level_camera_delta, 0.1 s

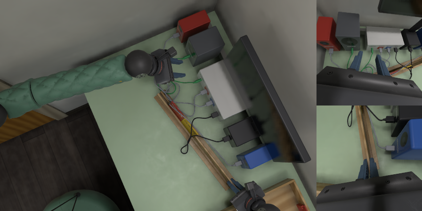R 299 1264 -95, -36 81 46, 79 0 62, 6. L 100 1153 317, 69 71 12, 18 0 -98, 39. Base. Camera 2133, 2 99 16, 100 -2 0

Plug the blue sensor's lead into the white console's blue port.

R501500501500500500501 L500500500 B500500500
